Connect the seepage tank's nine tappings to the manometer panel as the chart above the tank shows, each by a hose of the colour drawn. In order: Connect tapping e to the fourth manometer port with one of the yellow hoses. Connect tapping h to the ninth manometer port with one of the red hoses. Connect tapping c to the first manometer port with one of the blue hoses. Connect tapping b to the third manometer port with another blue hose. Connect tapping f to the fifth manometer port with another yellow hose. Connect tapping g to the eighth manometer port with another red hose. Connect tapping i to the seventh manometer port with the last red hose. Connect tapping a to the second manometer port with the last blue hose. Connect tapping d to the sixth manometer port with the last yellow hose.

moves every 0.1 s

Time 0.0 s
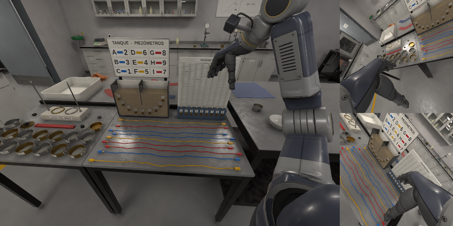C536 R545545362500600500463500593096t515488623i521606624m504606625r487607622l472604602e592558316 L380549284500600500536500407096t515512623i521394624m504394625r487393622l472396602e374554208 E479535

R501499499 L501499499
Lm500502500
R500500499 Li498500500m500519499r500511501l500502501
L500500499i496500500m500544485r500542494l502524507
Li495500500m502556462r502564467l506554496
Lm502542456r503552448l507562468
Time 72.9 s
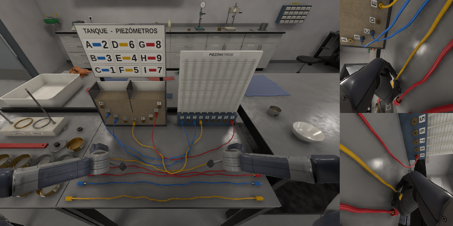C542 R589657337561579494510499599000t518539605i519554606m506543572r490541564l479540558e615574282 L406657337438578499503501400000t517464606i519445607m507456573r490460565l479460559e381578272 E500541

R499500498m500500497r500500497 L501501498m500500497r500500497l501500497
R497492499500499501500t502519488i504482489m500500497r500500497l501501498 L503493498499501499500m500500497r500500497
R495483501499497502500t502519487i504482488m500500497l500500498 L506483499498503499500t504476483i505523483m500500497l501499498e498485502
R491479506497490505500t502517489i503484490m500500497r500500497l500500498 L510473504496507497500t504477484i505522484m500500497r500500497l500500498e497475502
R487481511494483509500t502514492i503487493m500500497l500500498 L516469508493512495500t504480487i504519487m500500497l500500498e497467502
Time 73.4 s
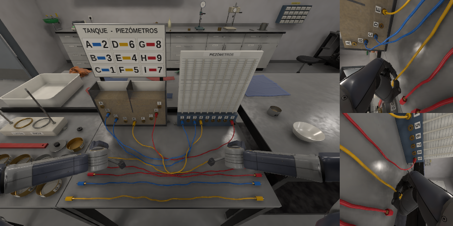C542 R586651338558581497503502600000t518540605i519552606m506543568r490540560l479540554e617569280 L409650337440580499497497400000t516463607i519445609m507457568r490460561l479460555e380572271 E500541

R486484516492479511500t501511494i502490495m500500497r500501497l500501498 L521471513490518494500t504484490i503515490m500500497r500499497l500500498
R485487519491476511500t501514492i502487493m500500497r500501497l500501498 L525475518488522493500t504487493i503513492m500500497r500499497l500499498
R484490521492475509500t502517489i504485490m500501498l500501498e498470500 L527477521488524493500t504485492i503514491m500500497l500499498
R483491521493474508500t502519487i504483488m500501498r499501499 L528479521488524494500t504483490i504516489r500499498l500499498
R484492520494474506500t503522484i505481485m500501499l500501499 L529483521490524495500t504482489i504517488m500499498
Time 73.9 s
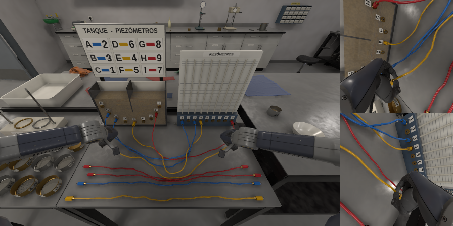C542 R578646348544590505462514591000t518540606i519551607m506544564r491541557l478541552e617553278 L421637346449586503461480410000t516462606i519447608m507457564r490459557l478459552e383553276 E500541

R485492520497475505500t503524482i505479483m500501499r499502499e490482510 L529489520492524497500t505479486i505520485r500499499l500499499
R486493519500476505500e496496505 L528496519494524498500t505477484i505521483m500499499r500499499
R487494517502477504500e501506501 L526501518496523499500t505476483i505522482
R487494516504478504500e506523498 L526503517499523499500r499499499
R486494517506478506500e514547488 L527504518501523499500i505522482
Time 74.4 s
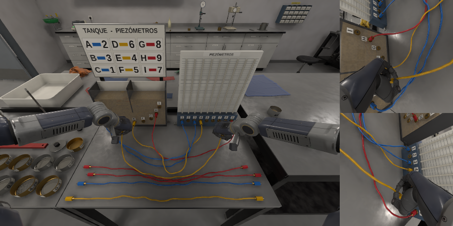C542 R568642360529593522421510561000t519540606i519552607m506545563r490543556l478542551e616552280 L439635359457589516423473443000t516461606i519448608m507455562r490457556l478458551e389553286 E500541

R486495517507477507500e512565485 L528505519503524498500
R486496518508476509500e502568490 L529507520505526497500
R485497520509476510500 L529509521507526495500
R485500522509477511500 L526512521507523494500
R486505521508479511500 L521516520506518494500
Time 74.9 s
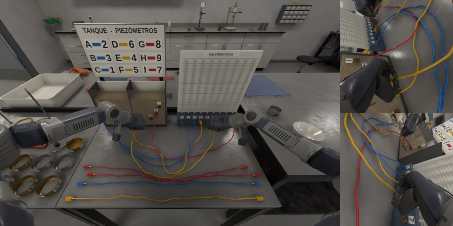C542 R559640372497591542403487522000t519540606i519552607m506545563r490543556l478542551e614585277 L455639372476588540403482482000t516461606i519448608m507455562r489457556l478458551e394569292 E500541

R491511515505486508500 L512518515504512496500
R496514509503493504500 L505516509e510516506
R499509504t503522484i505479484 L502508503501502500500t505478484i505521483
Rt502518488i504483488m500501499r500501499l500500499 L500502499t504482488i504518487m500499499r500499499
Rt501514491i503486491m500501498r500501498 Lt503486491i503514490m500499498l500499499
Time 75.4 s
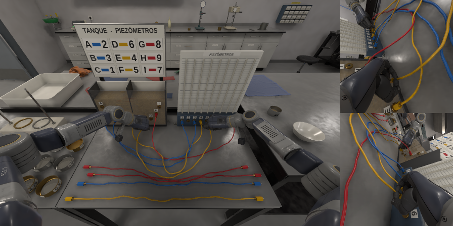C542 R556645377484588545403478507000t519540606i519552608m506545562r490543556l478542551e608594281 L459646377484588545401486493000t516461606i519448608m507455562r489457556l478458551e398577294 E500541

Rt500511493i502489493m500500499r500501499 L499499499t503488493i503512492m500499499l500500499
hold
Rm500500501 Li503512492m500500501l501501501
R499499500t500512493m500500501r500500501 L500499500501497500500
R499499501500502500500i502488492l501500501 L500499501501493500500
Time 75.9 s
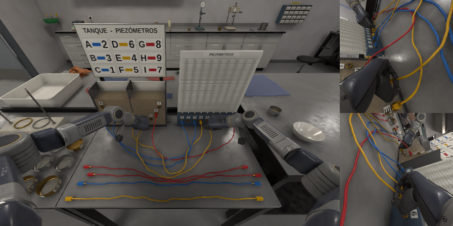C542 R556645378484588545403479507000t519540606i520552608m506545562r490544555l478542550e607594282 L459646378483587546401486491000t516461606i519447608m507454562r490456555l478458550e398577294 E500541

R499499501501503500500 L500499501502490500500
R499499500501503500500 L501499501502488500500
R499499501 L501499501502488500500
R499500501501502500500 L501500502502489500500
R499500501501503500500 L500500502502489500500e506488507
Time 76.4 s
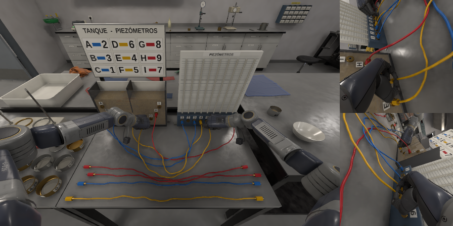C542 R556645379486587547403478512000t519540607i519552608m506545562r490544556l478542551e608594281 L459646379474586544406487470000t516461606i519448608m507454562r490456555l478458550e399572296 E500541

R499499501501503500500e501496502 L500499501501488499500
R499498502500502500500e499495504 L500499502501491499500
R500499504 L500500503501496500500
R499500504 L500500504
R499499505 L500500505
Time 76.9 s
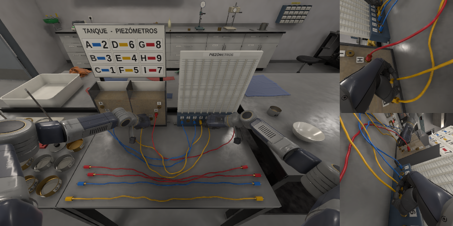C542 R555645381488587548403478515000t519540607i519552608m506545562r490544556l478542551e607594282 L459646381469585541410488458000t516461606i519448608m507454562r490456555l478458550e401569299 E500541

R500499506 L499500506
R500499509t501515491i503486491 L498499510t503485491i503514490r500500501
R501500512t501517489i503484489 L498500514t504483490i504516489
R501501515t501519487i504482486 L498501517t504480488i504517487
R501502515t502521485i505481484 L497500517t504478486i504518485
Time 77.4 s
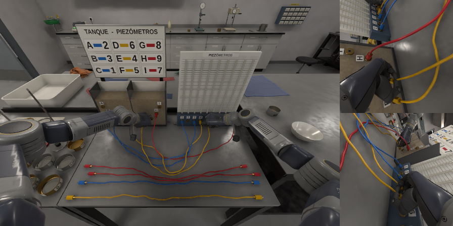C542 R555645386488587548403478514000t519540606i520552608m506545562r490544556l478542551e604594288 L458647386469586541410488458000t517462605i519449608m507454562r490456556l478458551e403571302 E500541

R501502511t502523484i505479483 Lt504476484i505520483
R501501510501501499500t502524483i505478482 Lt504475484i505520483
L497500512
hold
R501500508 L497499509
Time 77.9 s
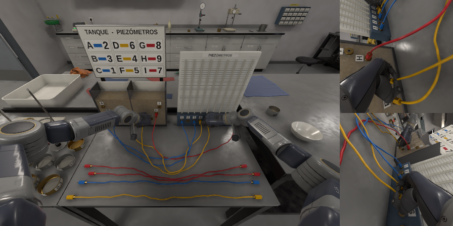C542 R555645387488587548403479514000t519540605i519551607m506545562r490544556l478542551e604594289 L459647387469586541410488458000t517462605i520449607m507454562r490456556l478458551e404572303 E500541

R501499503 L498498504e499493500
R501499500 L498498500
R501498499 L499498499
R501498498 L499497498
hold
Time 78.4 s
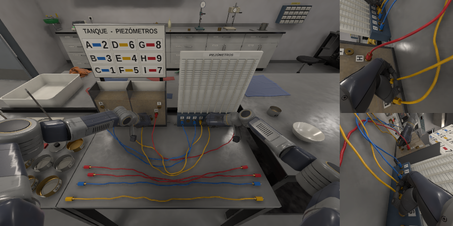C542 R556645384488587548403479515000t519540606i519552608m506545562r490544556l478542551e606594284 L459647384469585542410488458000t517461605i519449607m507454562r490456556l478458551e402569300 E500541

hold
Ri505478482 Lm500501501
Rt501517488i503485488m500499503r500499502l500499501 Lt503482489i503514489m500501503r500501501l500501501
Rt500503497i501499496m500499506r500498506l500499503 Lt502496497i501500496m500502507r500502505l501502505
Rt499493500i499509499m500499510l501497506 Lt501506500i499490499m499500508r500502506
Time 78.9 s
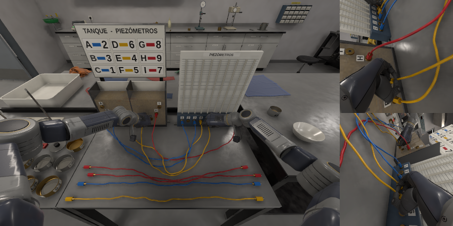C542 R556645383488587548403479515000t519540606i519553608m506544565r490542558l478541552e606594284 L459646383469585542410488458000t517461606i519448608m507456565r490458558l478459552e402569299 E500541

Rt498491501i498511500m500501507l501498507 Lt501508501i498489500m499501509r500501504l501501507
Rt498490501i498510500m500500506r500500502 L500499499t501509502i498490501r500500502
R499499498t500495501i499504501m500500502r500500502l500500503 Lm500500502r500500502
Rt500499500r500500502 Lt500501500m500500501
R500498498i500498500m500499501r500500502 L500498498t500499500i500501500r500500502
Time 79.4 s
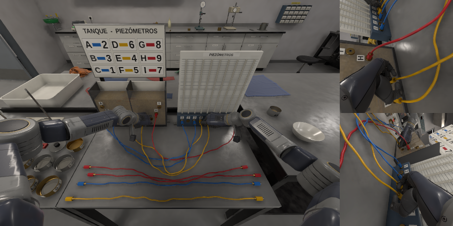C542 R556645383488587548403479515008t517531607i518564608m507544573r490542564l479539559e606594284 L458646384469585542410488458009t517470607i518436608m506456573r490459563l479461559e402569300 E500541

R502490493 L499491492500499500500i500502500r500500502
R505482486500502499500i500499500r500499501e514488491 L497482484500498500500
R510482477498506496500r500499501e522479484 L488479475499495501500r500501501
R513487470495510493500 L477481468498491501500r500501501
R515495467493515490500r500499501 L469486464498487501500
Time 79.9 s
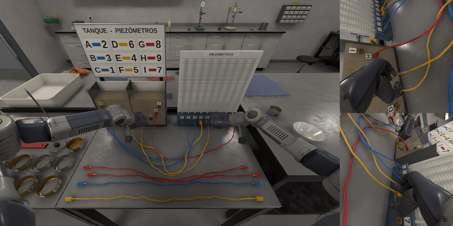C542 R560638374498589545404485524006t517531607i518563608m507543574r490541565l479539559e615585276 L453638374465586538414486451006t517468606i518437608m506457574r490459565l479460559e395561293 E500541

R515502467492520489500 L465490464498483501500e480485476
R514506468492521490500e510440498 L465494467498482501500e481490476
R514506470492521492500e502445502 L466496468498483501500e482496475
R514506470493522494500e501468497 L467498468500484501500e482500473
R514506469494522495500e504497490 L468502468502484501500e483504472
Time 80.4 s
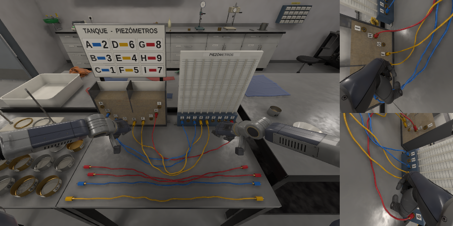C542 R570641356529592527420508559006t517531607i518563608m507543574r490540566l479539559e621559272 L434635355454586523434484427006t517468606i518437608m506457574r490460566l479460559e383557278 E500541

R516506469497523495500e510517483 L468506468503484501500e484512470
R517506468501525495500 L466511466504483501500e484519466
R517506467505526495500 L465515465505482502500
R517507466508525493500 L465517466507483503500
R517507466510524491500 L467518468508484503500
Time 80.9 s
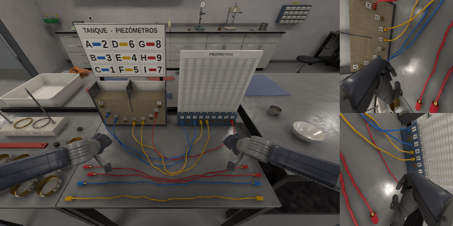C542 R580644338546588513456510589006t517531607i518563608m507543574r490540566l479539559e625573258 L414641336446583515461491408006t517468606i518437608m506457574r490460566l479460559e375568257 E500541

R516508468510523490500 L472517472508484503500
R514510472508519491500 L479516478506487504500e501525477
R510512480506512493500 L486515486504491503500e502518486
R506510488503507495500 L492512492503495502500e503514492
R502505495
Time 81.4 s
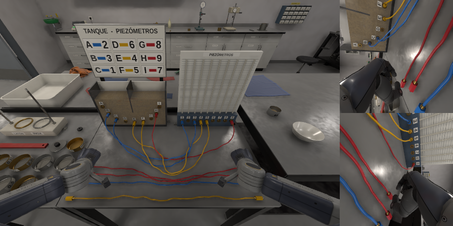C542 R587649325561579509485500599006t517531607i518563608m507543574r490540566l479539559e623588251 L403650326439579512482501402006t517468606i518437608m506457574r490460566l479460559e375581244 E500541

hold
L500499499
R500500499
hold
R500501499 L500500499
R500506499 L500506499
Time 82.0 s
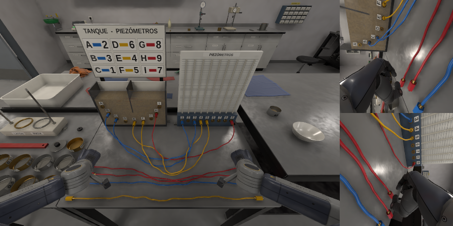C542 R587650325561579508485501599006t517531607i518563608m507543574r490540566l479539559e623589251 L403650325439578512482501402006t517468606i518437608m506457574r490460566l479460559e375581244 E500541

R500512499501500501500 L499513499499500499500
R500514498 L500515499
R500513498 L500513499
R501509499 L500508499
R501505500 L500505499
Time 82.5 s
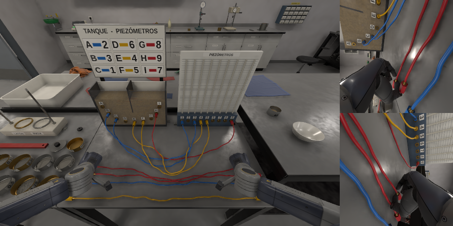C542 R587657325561579509485500599006t517531606i518562608m507543574r490540566l479539559e622592250 L403656326440579511482500402007t516469606i518437608m506457574r490460566l479460559e376585244 E500541

hold
Lt503500500
Rt501500500
R500502499
Rt501503500i500497500 Lt503497500i500503500
Rt501505500i501496500 Lt502495500i500505500
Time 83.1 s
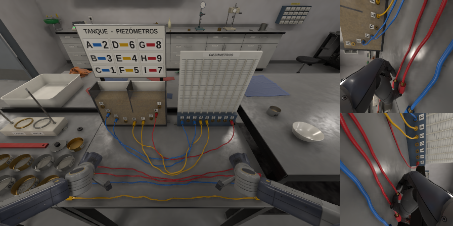C542 R587657325561579509486499599006t517532606i518562607m507543574r490540566l479539559e622592251 L403657326440579511482500402006t515468606i518437608m506457574r490460566l479460559e376585245 E500541

hold
Ri500496501 Li501505500
Ri500496501 Li501505500
Ri500496501 Lt502499500
Rt500496501i500496501 Lt503494496i501507496m500500499r500500499l500500499
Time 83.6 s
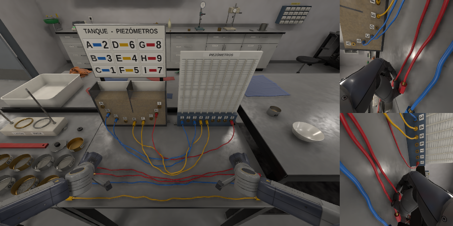C542 R587657325561579509485499599000t517536606i519557607m507543574r490540566l479539559e622592251 L403657326440579511482500402000t516464606i519444607m506457574r490460566l479460559e376585244 E500541

Ri500496500 Lt504484490i503514491m500500497r500500497l500500497
Rt500497500i501496500 Lt505477484i505521485
Ri500495500 Lm500500497r500500497
Lt505477484m500500497r500500497l501499498
Ri500501501 Lt505476483i505522484m500500497l501499498
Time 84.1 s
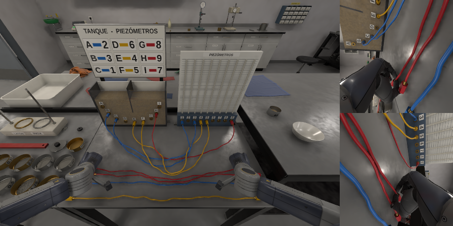C542 R587657325561579510485499599000t517533606i519552607m507543574r490540566l479539559e622592251 L403657326440579511482500402000t516463606i519445607m506457570r490460562l479460556e376585244 E500541

Rt501509496i501494496m500500499r500500499l500500499 Lm500500497r500500497l501499498
Rt502518490i503486490m500500497r500500497l500500497 Lt506476483m500500497r500499497l500500498
Rt504525484i505479484l501500497
Rm500500497r500500497 Lt506478485i504520485m500500497r500499497l500500498e503511492
Rt502520488i504482487m500500497r500500497l501501498 Ll500499498e508523482
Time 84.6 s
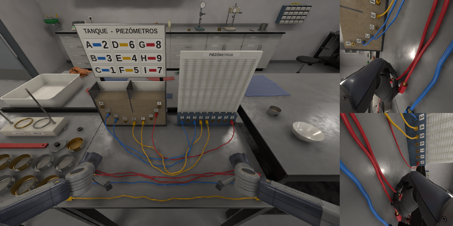C542 R587657325561579509486499599000t519538604i520550605m507543571r490540563l479539557e622592250 L403657326440579511482500402000t515460605i519448606m506457566r490459558l479459553e376587243 E500541

Rt502520488m500500497l501501498 Lm500499498r500499498e512529478
Rt502521487i504481487m500500497r500500497l500500498 Lm500499498l500499499e515531478
Rt502521486i504480486m500500497r500500497l500500498 Li504521485r499499499e517530479
R500501499t503522485i505480484m500500497l500500498 L500501499m500499499r499499499e518527481
R499494500499499500500t503523484i505479483m500500497r500501498l500501498 L503494499499501500500e506509493
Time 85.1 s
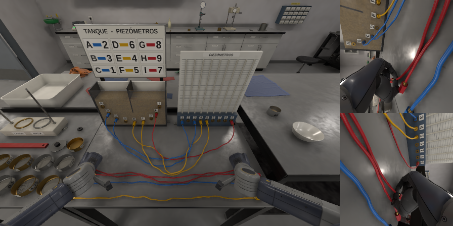C542 R587657325561579509486499599000t519538605i520550606m507543566r490540559l479540553e622593251 L403657326440579511482500402000t515460605i520448607m506455563r490458556l478458551e384603231 E500541

R497485502498498501500m500500497r500501498l500501498 L506484501499503498500i505521484e494491504
R497478511495493502500t502521487i504481486m500501498 L514476508497509493500t506479486i504519486l500500499
R498478521491487503500t501517490i503485489m500501498r500501498l500501498 L524474515493517488500t505483490i503515490m500499498r500499499
R499482528488481504500t501513493i503488492m500501498e508452521 L535475524492522487500t504487493i502512493l500499499
R500486531486478505500t501514492m500501498l500501499e504446525 L543478531492523487500t505486492i503513492m500500499e489469544
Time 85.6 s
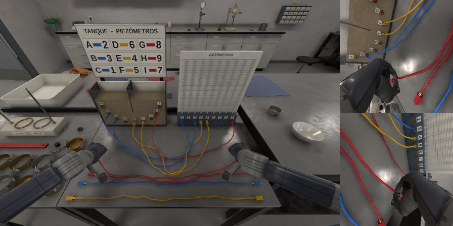C542 R586648334555583509466512593000t518538606i520550607m507544563r490541556l478541551e625577257 L415646333456588516459496409000t515461606i519448608m506454561r490457555l478458550e377589241 E500541

R501489532486477505500t501516490i503485489m500501499r499502499 L545482533495524488500t505483490i503515489m500501501e496475544
R501491532487476504500t502519488i504483487m500501500 L546485533498525489500t506480487i504518486l501501500e500477542
R501490531490476502500t503522485i505481484e488467528 L545487532502525490500t506478484i505520484r500500501l501501501
R501490531492475501500t503524482i505479481e489486523 L545488532506524489500t507476482i505522481
R500491531495474501500t503524482m500500501e492503518 L545491532509523488500
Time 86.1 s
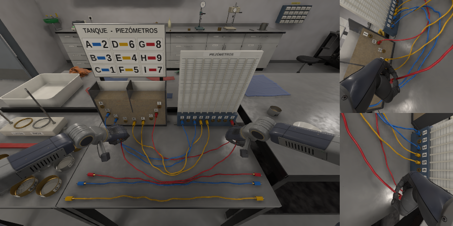C542 R586642352547587513429529564000t519538606i519550608m507546562r490543555l478542550e621556271 L441637352484595528422506438000t515460606i519448608m506455562r490457556l478458551e378578264 E500541

R500491532498472501500l500500501 L546492534510522486500e518527526
R501492531502471501500t503524482i505478481 L546494534511521484500
R501493531505472502500 L544496532511520482500
R501498529506474503500 L536501529510520482500
R501506527506477504500 L528507525510519482500
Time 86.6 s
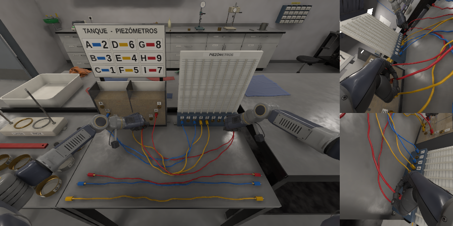C542 R585639371531588537405525521000t519539606i520550608m507545563r490543555l478542551e618570278 L467635371527586544411540476000t515460606i519448608m506455562r490457556l478458551e394601277 E500541

R501513520505484503500 L519513518508514486500
R500516511503492501500t502522484i505480482e490516511 L509516511505507492500
R500511504501497500500t502520487i504481485m500500499l501500500 L502511505503503496500i505522482
R499503500t501516490i503485488r500501499l500500499 Lt506480487i504518486r500500499l500500499
R499499499t500512493i502488492 Lt505484490i503515489m500499499r500499498l500499499
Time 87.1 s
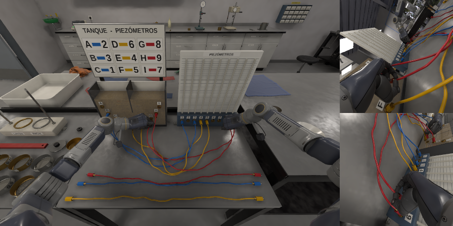C542 R585645377521587545402521507000t519538606i520550608m507545562r490543555l478542551e613578282 L473640377546576545417555493000t515461606i519448608m506455562r490457556l478458551e406610282 E500541

Lt504488493i502511492
Rl501500500 L500500499
Ri502488491r500500501 Lm500500501r500500501l500501500
R499499500500501500500m500500501l501500501 L500499500498496500500
R499499501501502500500 L500499501496492500500
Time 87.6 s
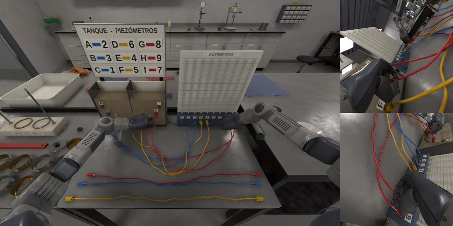C542 R585645378522587545402521508000t519538607i520550608m507545562r490544555l478542550e613578282 L473640378545577546417554490000t515461606i520448608m506454562r490456555l478458550e405610281 E500541

R499499501501502500500 L499500501495490500500e494497496
R499500500500503500500 L500500501495489500500
R498500501500503500500 L500499501496489500500
R498499501501502500500 L500499501496490500500
R499499501501502500500 L500500502495490500500
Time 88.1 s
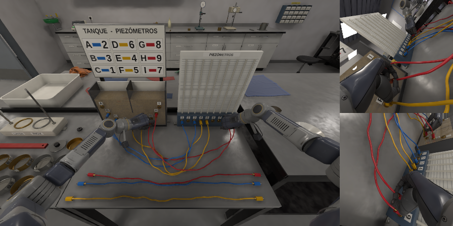C542 R585645379524586545403521512000t519538607i520550608m507545563r490544556l478542551e613578282 L472641379536581546421553469000t515461606i520448608m506454562r490456556l477458550e402609279 E500541

R499499502500503500500 L500500502496490500500
R499499503 L501499502498493500500
R499499504 L500499504
R499499504 L500499505499500501500
R500500505 L500499505
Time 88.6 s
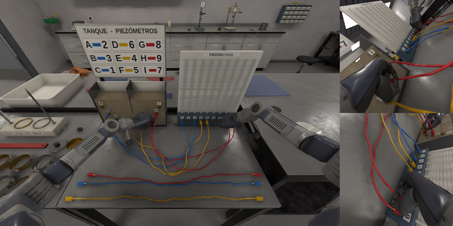C542 R584645381525586544403520515000t519538607i520550608m507545563r490544556l478542551e612578284 L473641381531583546424550459000t515461606i520448608m506454562r490456556l477458550e401606280 E500541

R500500507 L498500507500500500500t504486492i502513491m500501500l501500501
R499500510501500500500t501515491i503486490 L497501510t505484491i503515490e506499508
R498500513t501518489i503484488 L496502514t505481489i503516488e507498510
R498500515t502520487i504482486 L496502516t506479486i504518486e508499509
R498500514t502522485i505481484 L495501515t506476484i504519484e506499507
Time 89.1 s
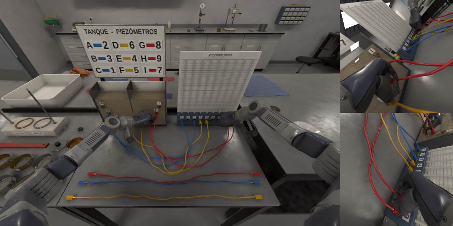C542 R584646386525586544403520515000t519538606i520549607m507545563r490544556l478542551e608580290 L472641386531584545424550459000t515462606i520450607m506455562r490456556l478458551e403606286 E500541

R499500510t502524483i505479482 Lt506474483i505520483e503499504
Rt502525482i505479481
hold
hold
R500499506 L496501507
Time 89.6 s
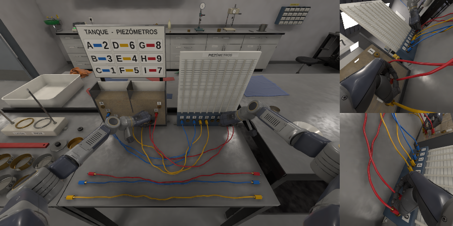C542 R584646386525586544403520515000t519538606i520549607m507545563r490544556l478542551e608580290 L472641386531583546424551460000t515462606i520450607m506455562r490456556l478458551e404606286 E500541

R501498501 L497500502
R501498499 L497500499
R500498498 L498500498
R500498498
L498499499t507475482i505521482
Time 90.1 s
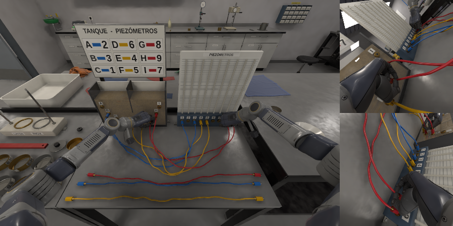C542 R584645383525586545403520515000t519538606i520549608m507545563r490544556l478542551e610579286 L473641383531583546424551459000t515461606i519449608m506455562r490456556l478458551e402606282 E500541

Rt502523483i505479482
Rt502520487i504482486m500500499r500500499l500500499
Rt501516490i503486489m500500498r500500498
Rt500513493i502488492r500500499
R500498498m499500500 Li505522481
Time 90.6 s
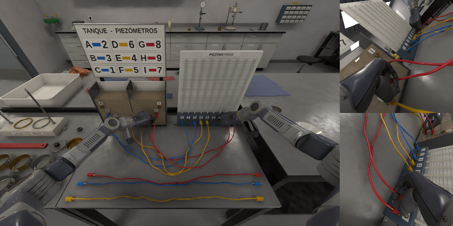C542 R584645383525586544403520515000t519538607i520550608m507545561r490544555l478542550e610579285 L472641383531584546424550459000t515461606i519449608m506455562r490456556l478458551e402606282 E500541

R500498497
Rt501514491i503487490m500500501r500500501l501500501
Rt501517489i503485488
Rt502519487i504483485m500500501
Rt502521485i505481483
R499499499t502522484i505480483
hold
Ri505480483
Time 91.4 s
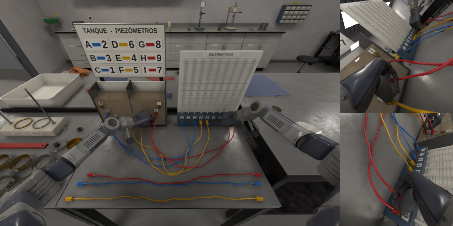C542 R584645383525586544403520515000t519539607i519550608m506545562r490544556l478542551e610579285 L472641383531584546424550459000t515461606i519449608m506455562r490456556l478458551e402606282 E500541

hold
Rt502521485i505481484 Li505521482m500500501r500501500
Rt501514490i503490490m500500502r500499502l500499501 Lt505483489i503513489m500501504r500502502l501501502
Rt500501498i500504497m500499505r500498506l501499504 Lt503497497i500499497m500501506r500504505l501501503
Rt499494500i499512500m500498510l501498508 Lt503506500i499491499m500501510r500502508l500501505
Rt499492500i499512500r500499504l501498507 Lt503507501i499490500r500501507l500501504
R499498498t499491501i498511501r500500502 Lt504508501i498491500
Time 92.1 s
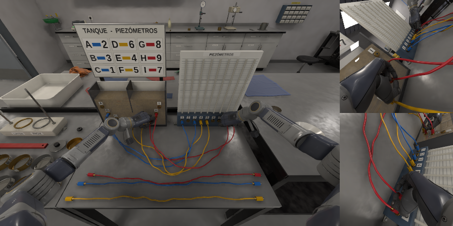C542 R585645383525586544403520515000t517536607i519557607m506543570r490542561l479540556e611579285 L472641383531584546424550459000t515463606i519444607m506457571r490460562l478460555e402606281 E500541

Rt500496500i499504501m500500502r500500502 Li499493501m500500502r500500502l500500502
Rt500499500i500500501m500500502r500500502l500500501 Lt500501500i498494501r500500502l500500502
R500497498t500501499i500498500r500500502 L500496499t499499500i499495501m500500501
R498489492500501500500t500501500 L495489493t499498500
R498482484499504499500t500501500r500499501 L488483486l501500501
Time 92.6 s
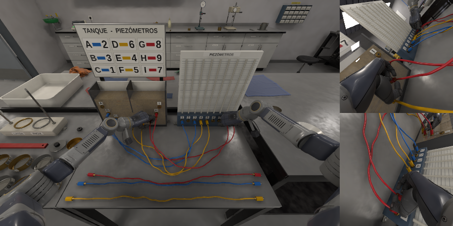C542 R584644382525586544403520515007t517531606i518563608m506543574r490541564l479539560e612578284 L471640382531583546424551459006t518468606i518436608m506457574r490460566l478460558e400606280 E500541

R499482477497511497500r500499501 L480482478499498502500i500502500
R500487473496518496500e511470489 L476487472497495505500i500504500e470476481
R502496471495523497500r500500501e508467492 L474496469494492509500l500501501e466460485
R505502471495526498500r500500501 L474503469492490511500e468445491
R507504473495527499500 L476506470492489512500i500501500e477449493
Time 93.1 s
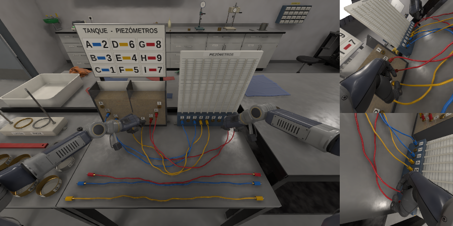C542 R586638367543587525416528546006t517532606i518563608m506543574r490541566l479539560e618561278 L457635367515590542424538447004t517467606i518438608m506457574r490460566l479461559e384588271 E500541

R506504473496527499500 L477506471491488512500e486468491
R506505471498527500500 L476507470490487511500e491489486
R507504470499528500500 L474507469491486511500e494501483
R507504470501529500500e503494493 L474506469491485511500
R506505469503529499500 L474506470492484511500
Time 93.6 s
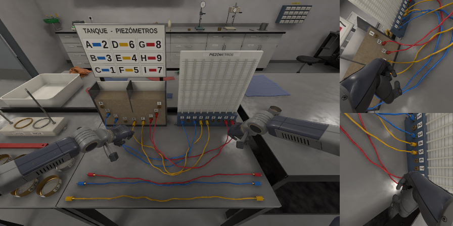C542 R590641350550587498450530581006t517532606i518563608m506543574r490540566l479539560e619551274 L442640350486595526435511425004t517467606i518439608m506457574r490460566l479461560e378581262 E500541

R506506469505528498500 L474507469493483510500
R506505470506527497500 L473508468495482510500
R507505470507527495500 L473508468498482510500
R507505469508527494500e501514500 L474508469501482510500
R506505469508527493500e499514506 L474508468502483511500e502514480
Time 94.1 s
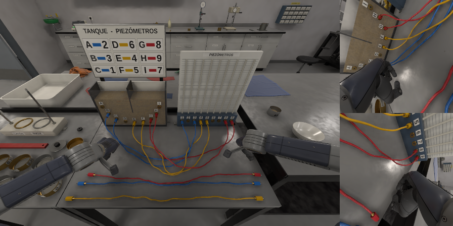C542 R594644335550585483495522597006t517532606i518563608m506543574r490540566l479539560e621557270 L428643334464593513460498408004t517467606i518439608m506457574r490460566l479461560e377588250 E500541

R506505470508526491500e497517510 L474508468503484512500e503512480
R505506470508525490500e495522514 L476509470504485513500
R505508471507524490500e493525515 L478511473504487513500e504509493
R504510477505519491500 L484511479503491510500e505511490
R503511484503513493500 L490511487501494506500
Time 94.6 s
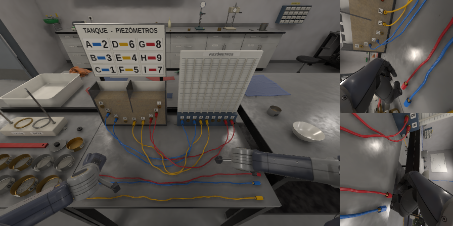C542 R597648318553580471545502589006t517532606i518563608m506543574r490540566l479539560e619567276 L414648317441581507489500401004t517467606i518439608m506457574r490460566l479461560e379594240 E500541

R502507491501507496500 L495508493500497503500
hold
hold
hold
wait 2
R500501500
